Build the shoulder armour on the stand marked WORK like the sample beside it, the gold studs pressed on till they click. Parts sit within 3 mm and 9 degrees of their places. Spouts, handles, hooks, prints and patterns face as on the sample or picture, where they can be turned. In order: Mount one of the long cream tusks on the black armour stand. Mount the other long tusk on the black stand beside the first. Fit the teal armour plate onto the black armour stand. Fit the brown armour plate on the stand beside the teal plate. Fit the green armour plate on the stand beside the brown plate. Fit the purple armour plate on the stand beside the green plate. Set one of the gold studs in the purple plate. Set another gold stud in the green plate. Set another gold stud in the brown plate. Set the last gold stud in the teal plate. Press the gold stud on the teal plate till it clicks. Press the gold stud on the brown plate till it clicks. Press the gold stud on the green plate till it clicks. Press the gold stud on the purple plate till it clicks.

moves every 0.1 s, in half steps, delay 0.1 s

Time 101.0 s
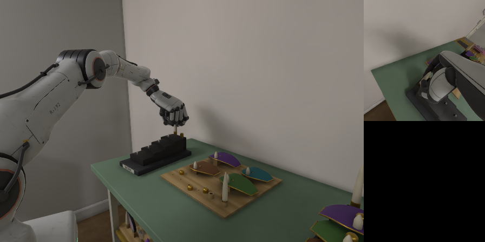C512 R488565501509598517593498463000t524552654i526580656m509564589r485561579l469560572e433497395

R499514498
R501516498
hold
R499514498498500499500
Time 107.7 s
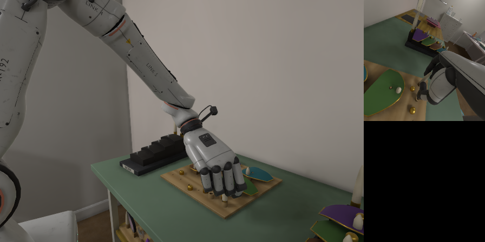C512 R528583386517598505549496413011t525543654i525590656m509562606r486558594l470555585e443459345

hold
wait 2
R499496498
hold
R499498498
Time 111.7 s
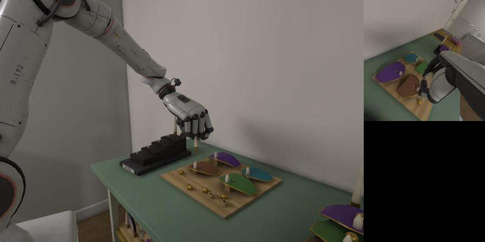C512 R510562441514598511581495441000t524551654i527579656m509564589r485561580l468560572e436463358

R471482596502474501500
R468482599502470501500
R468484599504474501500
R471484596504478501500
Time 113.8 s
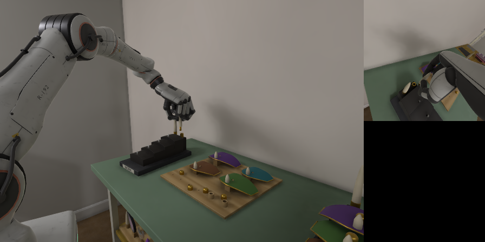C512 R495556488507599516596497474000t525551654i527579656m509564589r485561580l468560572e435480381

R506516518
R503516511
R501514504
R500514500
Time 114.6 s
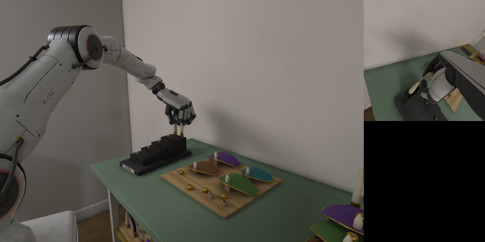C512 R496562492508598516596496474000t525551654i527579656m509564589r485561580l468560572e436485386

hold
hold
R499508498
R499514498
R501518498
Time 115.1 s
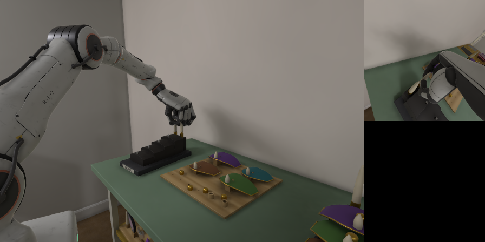C512 R496563492508598516596496474000t525551654i527579656m509564589r485561580l468560572e436485386

R501514498
R499510498
R499514498
hold
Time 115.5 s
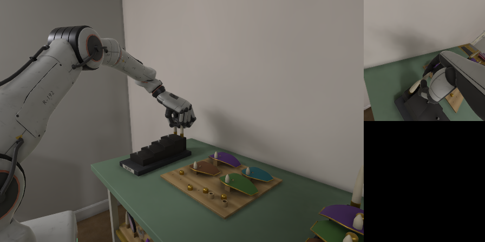C512 R496565492508598516596496474000t525551654i527579656m509564589r485561580l468560572e436485386

hold
R499510498
R499508498
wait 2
Rt502507498i501493497
Rt500500499i500499500
Rt500499500i500501500
Rt500498500i500502500
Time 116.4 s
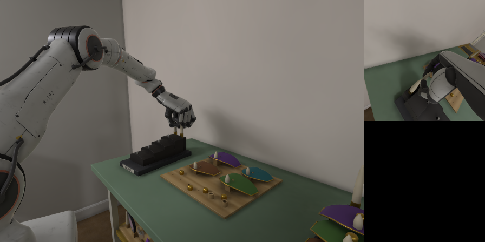C512 R496565492508598516596496474000t525550654i527579656m509564589r485561580l468560572e436485386

Rt500498500i500502500
R501500498t500497500i500503500
Rt499493502i498509500m500499506r500500504l501498504
Rt500495501m500499508r500499506l500499505
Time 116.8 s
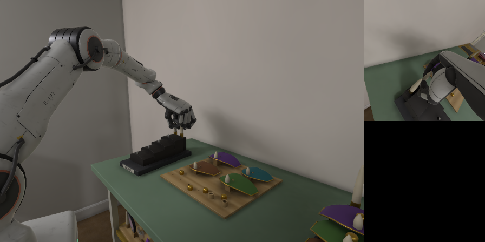C512 R496567492508598515596496474004t525548653i527582656m509564589r485561580l468560572e436486386

Rt499498501i498505501m500499508r501495507l500498505
Rm499500509r500498508l501497505
R496492491m499500508r500501505l502497505
R493484478m500500507r500501505l501500504
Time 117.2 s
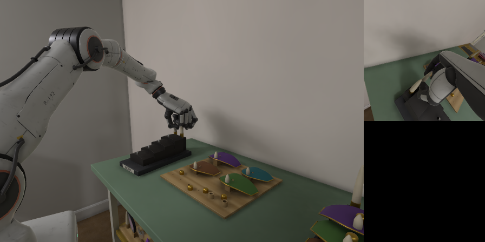C512 R496566492508598516596496474011t524544655i525590657m509562598r486557588l469557578e436486386

R491474464m500500503l501500502
R489468456m500500502l500500503
R500472446500504500500r500499502
R522486440501512498500
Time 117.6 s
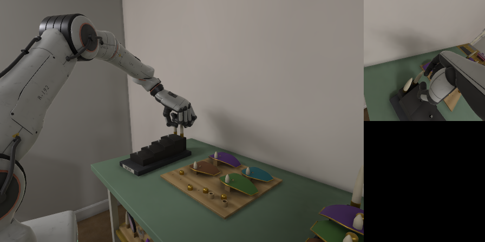C512 R495562486508598516596496474011t524544655i525590657m509562605r486558592l470556583e434478380

R544504435501518498500
R555514432501520498500
R561516431502522499500
R562518429503526497500
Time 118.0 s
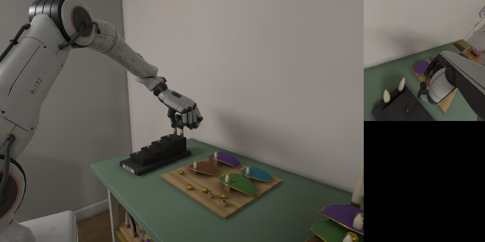C512 R503562473511598516593496463011t524544655i525590657m509562605r486557594l469556584e436473373

R562522429503528497500
R565524426503528497500
R565522426503526497500
R565522426502526494500
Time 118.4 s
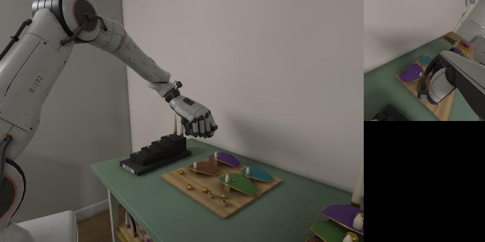C512 R517567457516597517583496445011t524544655i525590657m509562605r486557594l469556584e441471370

R565524424502528494500
R563524428503528497500
R560522431503528497500
R557522434503526495500
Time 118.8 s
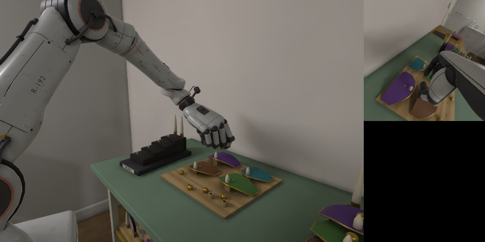C512 R532572442522596516571495429011t524544655i525590657m509562605r486557594l469556584e447472367

R556522438503522495500
R556524438501518496500
R550522445501516498500
R536516458501514498500
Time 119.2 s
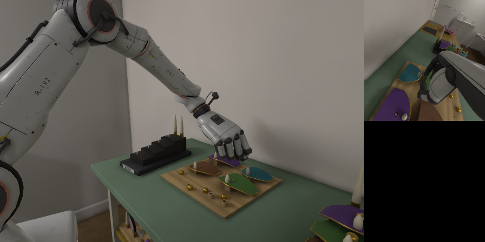C512 R545578428527595514557496418011t524544655i525590657m509562605r486557594l469556584e453473366

R522506473501510498500
R507502487501504498500
hold
hold
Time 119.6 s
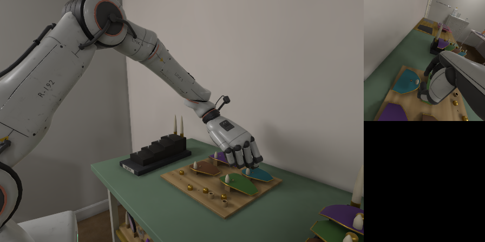C512 R551580422529595513551496414011t524544655i525590657m509562605r486557594l469556584e456475366

hold
hold
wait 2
R509508504
R518518509
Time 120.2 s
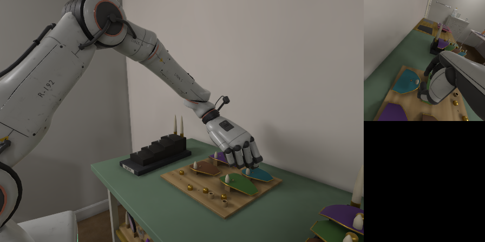C512 R551580422529595512551496414011t524544655i525590657m509562605r486557594l469556584e456475366

R520524509
R517524507
R508524502
R502524501
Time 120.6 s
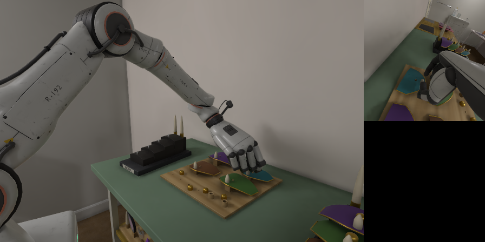C512 R555585424529595512551495414011t524544655i525590657m509562605r486557594l469556584e459479369

R498514499
hold
hold
hold
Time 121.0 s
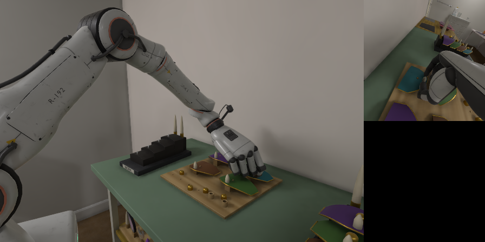C512 R555589425529595512551495414011t524544655i525590657m509562605r486557594l469556584e460481370

hold
Rt500505500i500494500
hold
Ri500494499
Rt500502500i501494499
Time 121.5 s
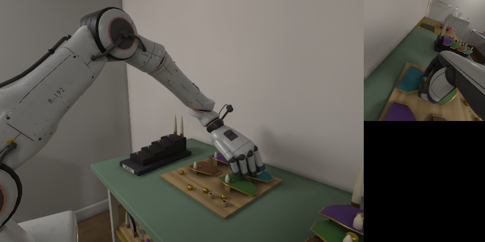C512 R555589425529595512551496414004t524548655i525585657m509562605r486557594l469556584e460481370

Rt500502500i501494500
Rt500502500
Rt500499499i500499499
Rt501503498i501497497m500500498r500500498l501500499
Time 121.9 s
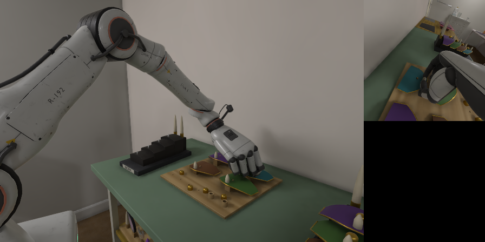C512 R555589425529595512551496414001t524549655i526581658m509562605r486557594l469556584e460481370

Rt501507496i501493495m500499495r500500496l501501496
Rt501510496i501491496r500500496
Rm500500495r500500496l501501496
Rt501510496i501491496m500500495r500500496l501501497
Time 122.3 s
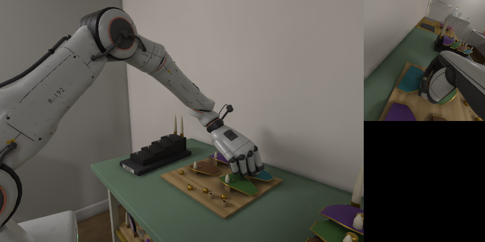C512 R555589425529595512551496414000t524550654i526579656m509561601r486557590l470557581e460481370

Rr500500496l501501497
Ri502491496m500500496r500501496l500501497
Rm500500496r500501496l500501497
R501488498
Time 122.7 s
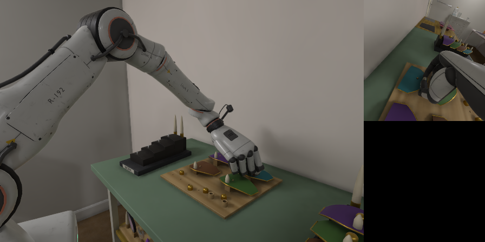C512 R555589425529595512551496414000t524550654i526579656m509562595r486557585l470558577e460481370

R501470498m500500496r499501496l500501497
R492454498
R477448502500498500500m500501497r499501497l500501497
R452448508500496500500
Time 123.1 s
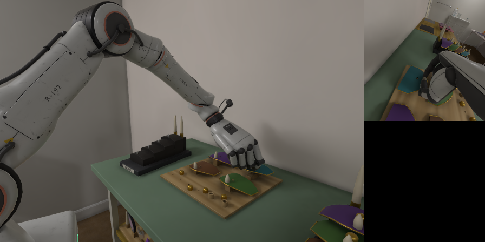C512 R554582425529595513552496414000t524550654i527579656m509562591r486558581l469559573e459479369

R428454514500496500500m500502498r500502499l500500499
R409460517500494500500
R398462519499494502500
R394468520499494502500r500502499
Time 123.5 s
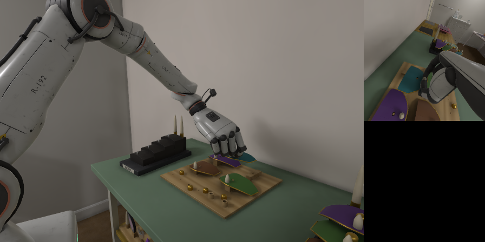C512 R537573429529595514555496417000t524550654i527579656m509564589r486560580l469559572e450471365

R395476522500492500500
R391480521499492502500
R392478519499492502500
R391480521501492502500
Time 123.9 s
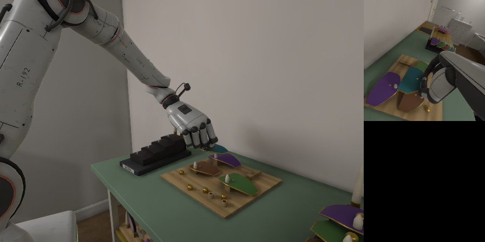C512 R514567433528595515560495420000t524550654i527579656m509564589r486561579l469559572e439465361

R393482521501492502500
R391480523499492502500
R391480521499492502500
R393486521499492502500
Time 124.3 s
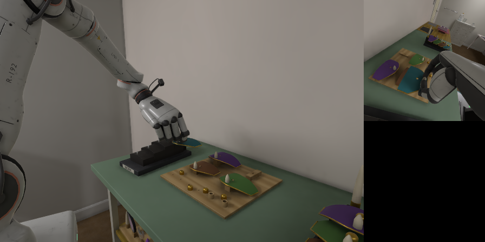C512 R490563438528595517564495424000t524550654i527579656m509564589r486561579l469559572e430462358

R393494521499490502500
R393506521499490502500
R395516520501492502500
R397528522501494502500
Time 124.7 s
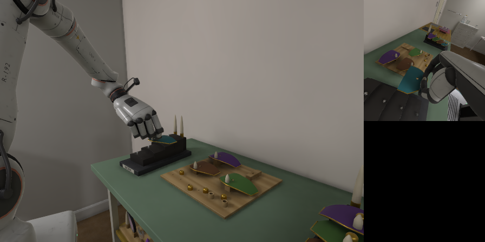C512 R467563443527595519569495428000t524550654i527579656m509564589r486561579l469559572e422461357

R404536520501496502500
R421538516499496502500
R444530510499496502500
R465522505
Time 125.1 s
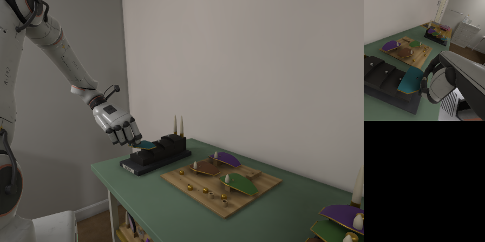C512 R448570447526594519571494430000t524550654i527579656m509564589r486561579l469559572e416464363

R485510500501498502500
hold
R502498499
hold
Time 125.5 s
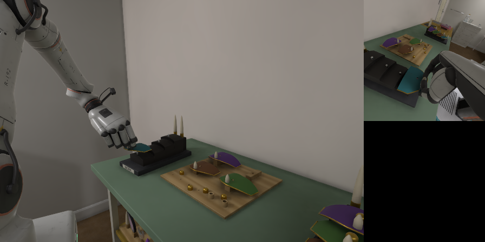C512 R445572448526595520572495431000t524550654i527579656m509564589r486561579l469559572e414465364

hold
Rt502510496
R502498501
hold
hold
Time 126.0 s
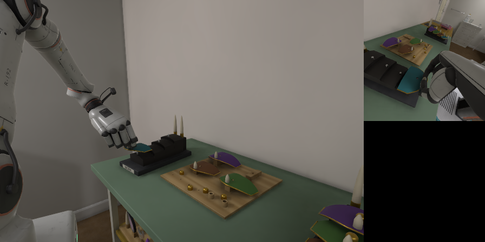C512 R445572448525595520572496431000t525551654i527579656m509564589r486561579l469559572e414465364

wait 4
R505508503502500501500
R513516507
R513520505502500501500
R505516503
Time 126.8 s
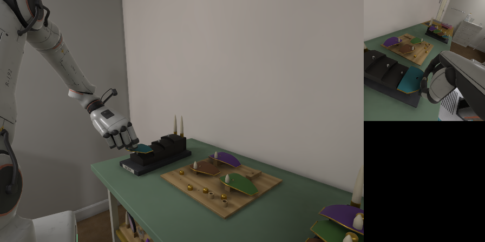C512 R446574449525595521572496431000t525551654i527579656m509564589r486561579l469559572e415466365

R502514501
R501514498
R501514498
R499514498
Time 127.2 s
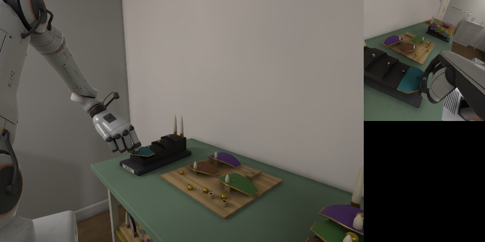C512 R447578450525594521572497431000t525551654i527579656m509564589r486561579l469559572e415467367

hold
hold
R501498498
hold
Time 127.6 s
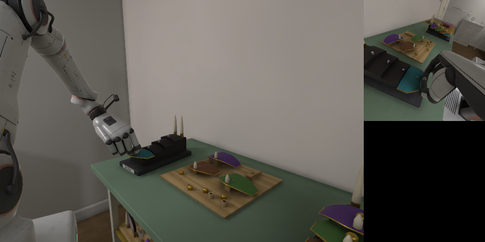C512 R447580450525594521572497431000t525551654i527579656m509564589r486561579l469559572e415467368

Rt502508497i501493497
Rt500503499i500498499
Rt500499500i500501500
Rt500499500i500501500
